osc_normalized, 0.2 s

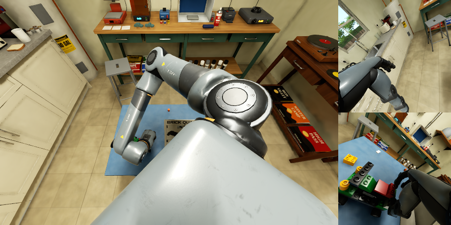R 325 -123 76, -3 -6 -100, 54 -84 3, 15, tips 17 24 108, 26 66 110, 6 45 64, -14 43 56. L 433 471 413, 1 0 -100, -100 0 -1, 96, tips 17 13 122, 29 -106 123, 6 -107 125, -18 -107 121. Base. Head -46 58. Camera 98 -50 719, 37 -39 -85, -72 -69 0

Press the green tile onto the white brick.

[-0.003, -0.003, 0.002, 0.000, 0.000, 0.000, 0.65, 0.000, -0.008, 0.001, 0.000, 0.018, 0.001, 0.000, 0.000, 0.000, 0.000, 0.000, 0.000, 0.000, 0.000, 0.000, 0.000, 0.000, 0.000, -1.00, 0.000, 0.000, 0.000, 0.000, 0.000, 0.000, 0.000, 0.000, 0.000, 0.000, 0.000, 0.000, 0.000, 0.000, 0.000, 0.000, 0.000]
